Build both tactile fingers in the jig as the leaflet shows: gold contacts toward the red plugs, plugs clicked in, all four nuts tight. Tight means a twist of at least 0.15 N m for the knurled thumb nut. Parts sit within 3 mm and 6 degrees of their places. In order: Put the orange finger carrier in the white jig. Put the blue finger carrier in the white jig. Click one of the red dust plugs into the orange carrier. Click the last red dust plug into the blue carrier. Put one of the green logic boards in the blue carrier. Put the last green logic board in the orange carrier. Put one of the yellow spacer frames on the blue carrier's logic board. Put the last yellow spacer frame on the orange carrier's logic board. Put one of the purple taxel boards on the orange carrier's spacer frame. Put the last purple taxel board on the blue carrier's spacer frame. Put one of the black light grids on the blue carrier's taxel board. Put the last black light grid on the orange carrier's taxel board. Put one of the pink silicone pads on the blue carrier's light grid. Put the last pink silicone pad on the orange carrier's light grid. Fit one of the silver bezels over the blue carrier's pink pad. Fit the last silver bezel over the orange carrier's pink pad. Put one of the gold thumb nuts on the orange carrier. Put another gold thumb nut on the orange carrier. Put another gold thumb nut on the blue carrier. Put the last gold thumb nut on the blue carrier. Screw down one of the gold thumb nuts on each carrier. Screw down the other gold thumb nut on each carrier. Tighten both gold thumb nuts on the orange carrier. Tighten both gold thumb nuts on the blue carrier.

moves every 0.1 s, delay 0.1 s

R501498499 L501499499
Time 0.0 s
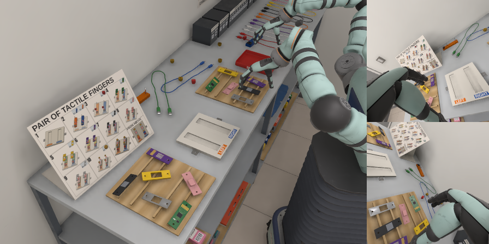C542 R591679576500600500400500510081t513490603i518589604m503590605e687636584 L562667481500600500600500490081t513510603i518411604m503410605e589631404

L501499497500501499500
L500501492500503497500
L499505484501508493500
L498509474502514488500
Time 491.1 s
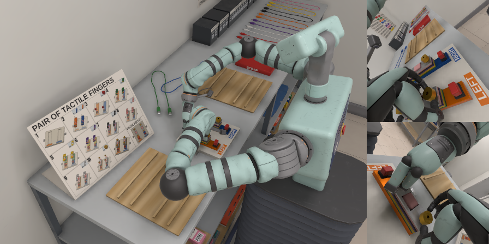C542 R506734498500600500488500401017t512518591i514559592m505537557e566680557 L524734488500600500490500401016t516481591i514441591m506463555e496691396

R501499499500487500500 Lm500500505
Rm500500502 Lt499500500m500500504
hold
Ri500499500
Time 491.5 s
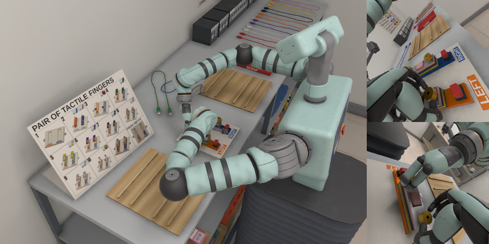C542 R506734497500600500508500400016t514519591i514559592m505537562e565681555 L524734488500600500491500400016t515481590i514441591m506463561e496691396

Rt501505500i501495500 Lt500495500i501505500
R501499501
R501499501501499501500t500503500i500495500
Rt500499499i500499499 Lt500500501i500505500
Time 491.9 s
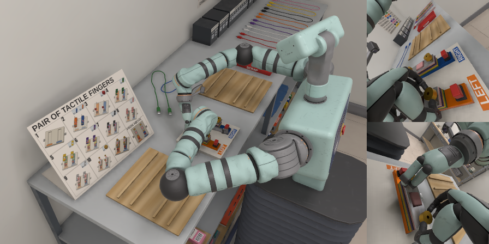C542 R506735498500600500508500400011t515522591i515555592m505537562e565681555 L524734488500600500491500400011t515477590i515445592m506463562e496691396

R502498499500500500500t500504498i501495498m500500499 Lt500499499i500503499
Rt501512495i502489494m500500497 Lt500493497i501508496m500500498
Rt502518492i503485491 Lt501486493i503513492m500500497
Rm500500497 Lt502485493i503514492
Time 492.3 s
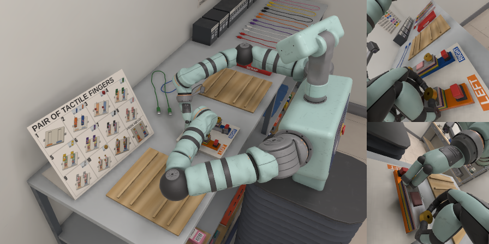C542 R506735498500600500508500400009t514523590i515553591m506537560e565681555 L524734488500600500491500400009t514477590i515447591m506463560e496691396

R501498500500505500500t502519491i503484491m500500497 L502498500500505501500t502483492i503516491m500500497
R502499500500513500500i502483491e505495508 L502498500500513501500t501482492i502517491m500500497
R502499500500518500500m500500497 L503498500500518500500
R502499500500519500500 L503498500500519500500i502518490m500500497
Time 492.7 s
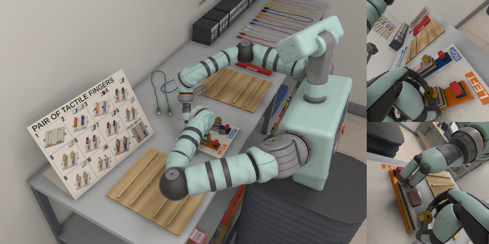C542 R506734498500600501491501400009t512524591i516553591m506537556e567679558 L523734488499600500475500403008t516476591i517446592m506463557e496691396

R501499500500519500500 L502499501500519500500t500483491
R501499500500519500500t506518490i502483490m500500498 L502499501500519500500
R500499500500514501500 L501499501500514500500m500500498
R500499500500507501500 L501499500500507499500
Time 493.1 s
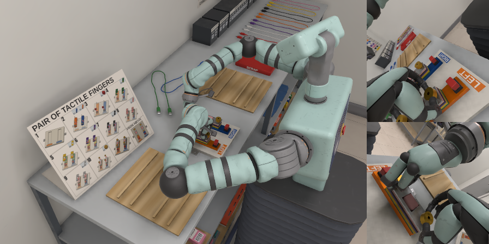C542 R507734498500600501467501406008t508524591i517553592m506537554e570675562 L524734488499600500452500412008t518476591i515447592m506463554e495691398

Rt510519490m500501499
L502499500
R501499500500500500500
hold
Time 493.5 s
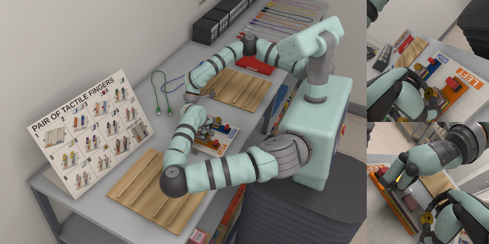C542 R507734498499600501466500406009t508524591i516553592m506538553e570675562 L524734488500600500450500413008t518476591i515447592m506463553e495691398

Rt511519489
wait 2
R501499500500500500500
Rt512519489
Lt497483490i504518488m500499499
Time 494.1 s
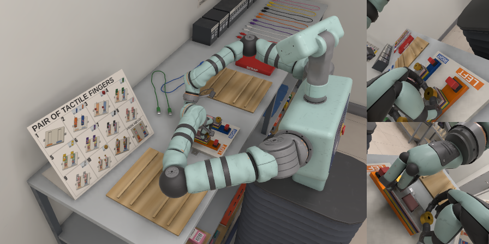C542 R507734498500600500467500406009t508524591i517553592m506538553e570675562 L524734488500600500450500413008t518476591i515447592m506463553e495691398

hold
R501498500500500500500
Rt513519489
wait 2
Rt508516492i501486492 Lt498487494i503514492
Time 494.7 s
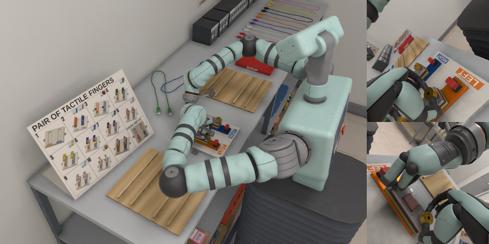C542 R507734498500600500468500405009t510524591i516553592m506538553e570675562 L524734488500600500450500413009t518476591i515447592m506462552e495691398

Rt503506498i500495498 Lt499495498i501505498
Rt499500500i500501500 Lt500501500i500499500
R501499500t500498500 Lt500502500
Rt500497500i500502500 Lt500502500i500498500
Rt500497500i500503500 Lt499503500i499498500
Rt500495501i500505500 Lt498505501i499494499m500500502
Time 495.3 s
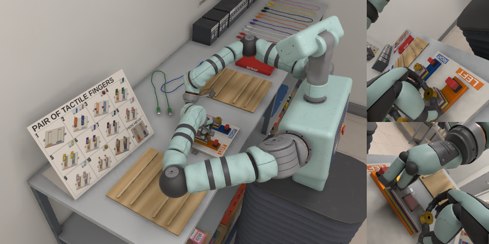C542 R507734498500600500467500405012t509521591i516554592m506538553e570675562 L524734488500600500450500414012t518478591i515445592m506462552e495691398

Rt501497500m500500501 Lt497503500i499496499m500501505
Rt503500499i499503499m500499504 Lt498501500
Rt504501499i498501500m500500505 Lt498499499m500500505
Ri498500500m500500505 Lm499500505
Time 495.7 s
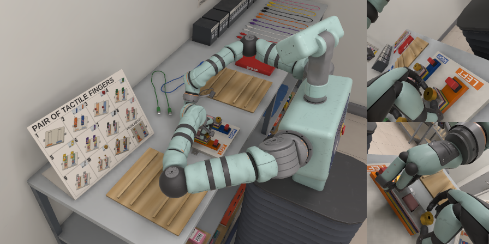C542 R507734498500600500467500406017t510519591i516559592m506537555e570675562 L524734488500600500450500414017t516481591i514441592m506463557e495691398

Rm500500505 Lm499500505
Rt501501500
Rt501501500m500499503 Lt499500500m500500502
hold
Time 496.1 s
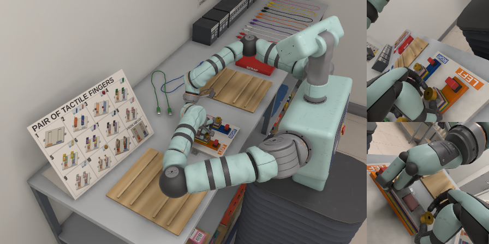C542 R507734498500600500467500406016t513519591i514559592m506537561e570675562 L524734488500600500450500414016t515481590i514441592m505463562e495691398

Rt501503500i500497500 L501499500500498501500
R500499499500501500500t501505500i500495500 L501499500500487501500
R500499499500502500500i500495500 L501498499500476500500
R500499499500502500500t500499500i501495500 L501498499500471500500
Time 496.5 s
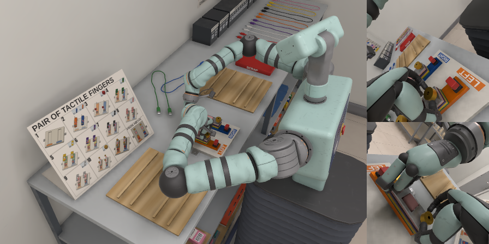C542 R506735498500600500466500406011t514522591i514556592m506536562e570675562 L524735488499600500462500408016t514481590i514441592m505463562e495690397

Rt500500499i500498499 L501498499500472500500
Rt501503498i501496498m500500498 L501498499500482500500
R501499500500501500500t501508497i501495497m500500497
R500498500500508500500i501495497
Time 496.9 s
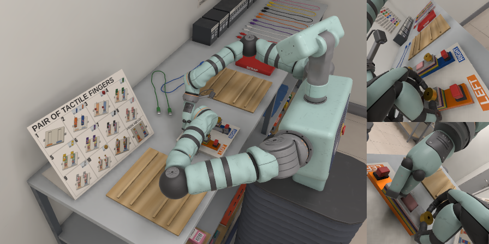C542 R506735498500600500465500406010t515522591i515553591m506536561e570675562 L524734488500600500494500400016t514481590i514441592m505463562e495690396

R500498500500514500500t500509497i501493497m500500497
R500498500500510501500t501506498i501495498m500500497
Rt501504499i500497499
Rt501504498i500496499m500500497 L501499500
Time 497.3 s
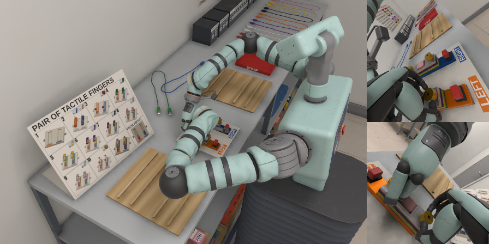C542 R506735498500600501452500412010t514523591i515553591m506537557e571672563 L524734488500600500494500400016t514481590i514441592m505463562e495690396

hold
Rt501505498i501495498m500500498 Lt500497500i500503500
Rt501506497i501494497m500501498 Lt501495500i501505500
Rt501507497i501493497
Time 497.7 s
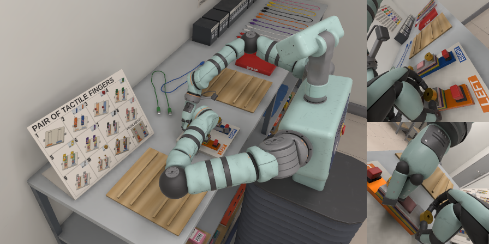C542 R506734498500600500452500412010t514523591i515553592m506537554e571672563 L524734488500600500494500400013t514479590i514443592m505463562e495690396

Rt501508497 Lt500499500i500505500
Ri501492497m500501499 Lt500502500i500503500
Lt500495498i501506497m500500499
Rt501507497i501494497 Lt501487495i502512493m500500497
Rt501504498i501496498 Lt502485493i503513492
L501499499501502500500t501490496i502509496m500500497
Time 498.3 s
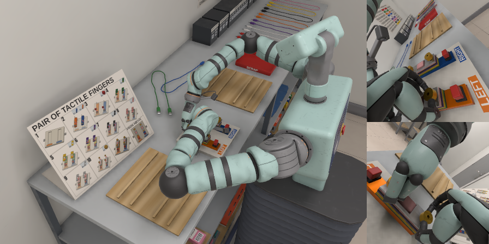C542 R506734498500600501452500412010t514523591i515553592m506538553e571672563 L524734488500600499494499400009t514477590i515446591m505463560e495690396

Rt501505497 L501499500501509500500t501494497i501506497m500500497
Rt501506497i501495498 L502499500500516500500t500493497i501507496
Rt501507497i501494498 L502499500500520500500t500494498i501506497m500500497
Ri501493497 L501498501500521500500
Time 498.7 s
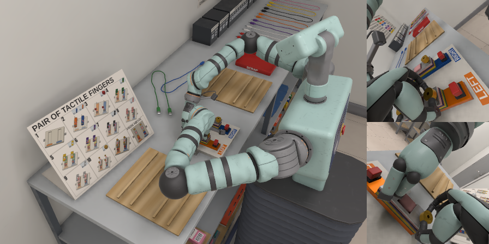C542 R506735498500600500452500412010t515523591i515553592m506538553e571672563 L524735488500600500473500404009t516476590i515446591m505463557e495689396

Rt501508497 L501498501500520500500t499495498m500500498
L501498500500519500500t499491497i501510497m500500498
L501498500500512500500t499489496i502511496m500500498
Lt498487494i502513494
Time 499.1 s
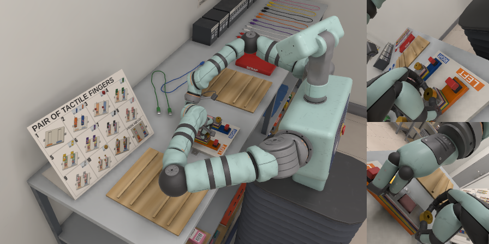C542 R506734498500600501452500412010t514523591i515553592m506538553e571672563 L524734488500600500450500414009t517476591i515447592m505463554e495689398

Lt498485493i503514492m500499498
Lt498483492i503515491
Lt499486494i503513493
Lt499495498i500505498m500500501
Lt499501500i499500500m500501501
Lt499502500i498499500
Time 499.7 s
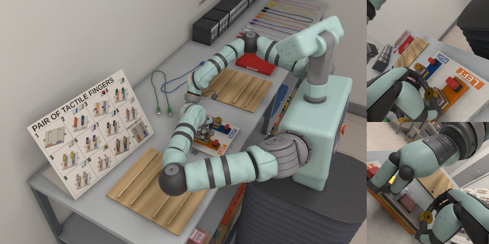C542 R506734498500600500452500412010t514523591i515553592m506538553e571672563 L524734489500600500450500414010t518477591i515447592m505463553e495689398

Lt499503500i499498500
Lt499503500i500497500
Lt499504500i499496500
Lt499502500i499496500m500500501
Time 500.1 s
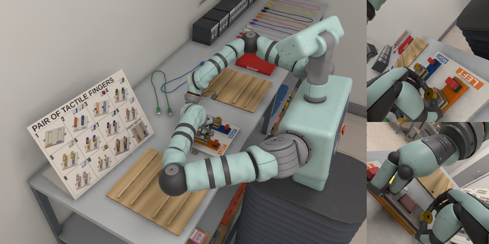C542 R506734498500600500452500412010t514523591i515553592m506538553e571672563 L524734488500600500449500414015t517480591i514444592m505463554e495689398

Lt499500500m500500505
L501499500t498499499i500499499m500501506
Lm500501506
Lt498499500m500500504
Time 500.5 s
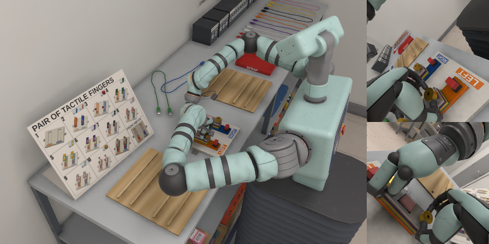C542 R506734498500600501452500412010t514523591i515553592m506538553e571672563 L524734489500600500449500414015t515481590i514441592m505464559e495689398

Lm500499503
hold
hold
L501499499500504500500
L502499499500507500500
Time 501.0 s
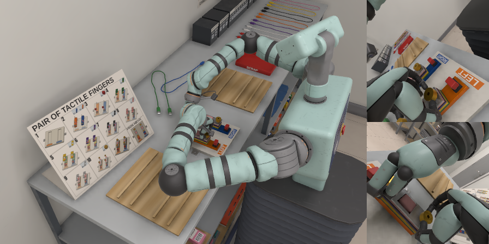C542 R506734498500600501452500412010t514523591i515553592m506538553e571672563 L524734489500600500448500414015t514480591i514441591m505463562e495690399

L502498499
hold
hold
hold
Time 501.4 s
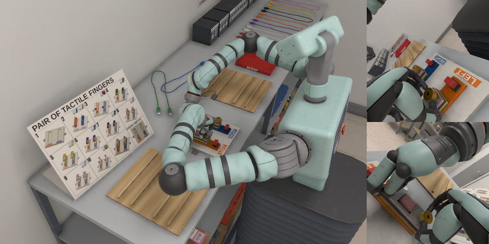C542 R506734498500600501452500412010t514523591i515553592m506538553e571672563 L524734488500600500444500417015t514480591i514441591m505463562e495690399

Lt501495499i501505500
L501499500500500501500
Lt500496500
Lt499502500i500505500
Lt500496498i501505498m500500499
Lt501488495i502511494m500500497
Rt501506497i501495498 L501499499t501486494i502511493
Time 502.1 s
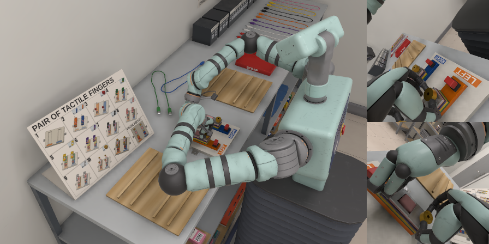C542 R506734498500600500452500412010t514523591i515553592m506538553e571672563 L524734488499600500444500417010t514478590i515447591m505463562e495690399

Rt501507497i501494498 L501499499500502500500t501492497i501507496m500500497
Rt501508496i501494497 L501499500500509500500t501494498i501506497m500500497
Ri501493497 L501499500500515500500t501493497i502507496
L502499500500518500500t500491496i502509495m500500497
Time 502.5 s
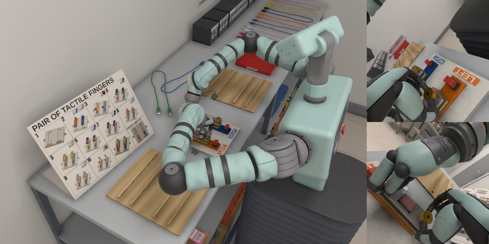C542 R506734498500600500452500412010t514523591i515553592m506538553e571672563 L524734488500600500437500423009t515477590i515446591m505463558e495690401

L502499500500519500500t500489495i502511494
L502498500500519500500t499491496i501510495m500500498
L502498499500518500500t499490496i502511495m500500498
L502498499500511501500t499488494i502513493m500500498
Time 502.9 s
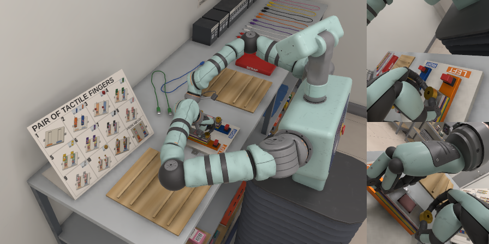C542 R506734498500600500452500412010t515523591i515553592m506538553e571672563 L524734489500600500418500443009t516476590i515446591m505463555e494691406

L502498499500504501500t500486493i503514492
Lt500484492i503515491m500499498
Rt501507497i501494497 Lm500499499
Ri501493497 L501499499t500482491i503518490
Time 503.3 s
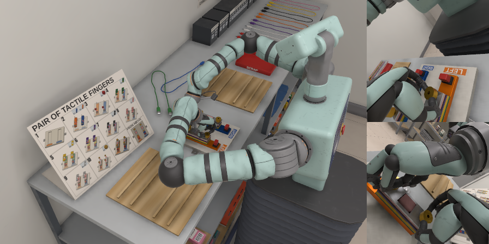C542 R506734498500600500452500412010t515523591i515553592m506538553e571672563 L524734489500600500414500449009t516476590i517447591m505462553e494691407

hold
hold
hold
hold
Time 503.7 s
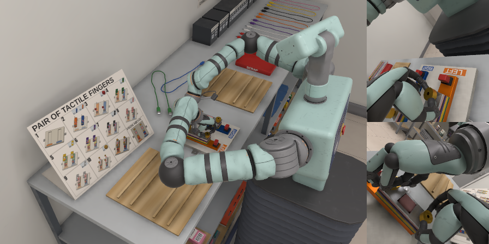C542 R506735498499600501452500412010t515523591i515553592m506538553e571672563 L524734489500600500414500450009t514476590i515447592m505462553e494691407

L501499500500500500500
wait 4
L501499500500500500500
hold
hold
hold
Lt501488495i502512494
Lt500497499i500503499
Lt500501500i500499500
Lt500502500i500498500
Lt499503500i500498500
Rt500508496 Lt499503500i500497500
Lt499504500i500497500
L501498499t500502500i500497500m500500501
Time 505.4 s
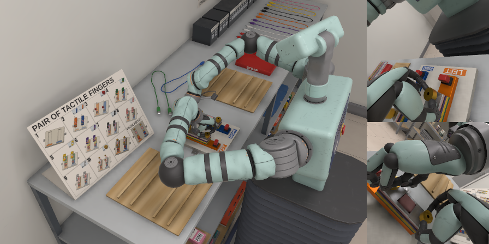C542 R506734498500600500452500412010t515523591i515553592m506538553e571672563 L524734489500600500414500450014t514479591i515444592m505462553e494691407

Li499498500m500501505
Lt500499500m500502506
Lm500501506
Lm500500505
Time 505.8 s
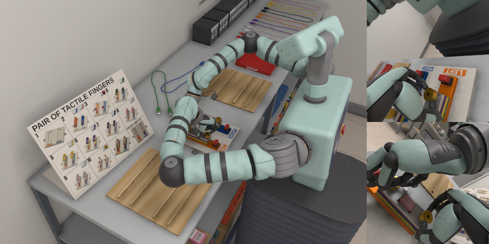C542 R506734498500600500452500412010t515523591i515553592m506538553e571672563 L524734489500600500414500450016t514481591i514441592m505464558e494691407

hold
hold
R501499499500501500500t501505498i501495498 L500499499500480501500t500504500i500496500m500500501
Rt500501500i500499500 L499499498499460501500m500500501
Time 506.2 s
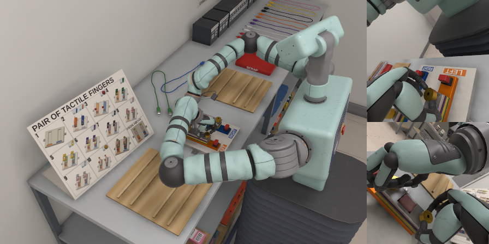C542 R506734498500600500452500412010t515523591i515553592m506538553e571672563 L524734489500600500416500446016t514480591i514441592m505463561e494691405

Rt500499500i500501500 L499499497500454500500
R501499499500497500500t500498500i500502500 L500499498501454500500
R501499499500482499500t500498500i500502500 L501498499501453500500e502497489
R501499499500466499500t500497500i500503500 L501496500501456500500
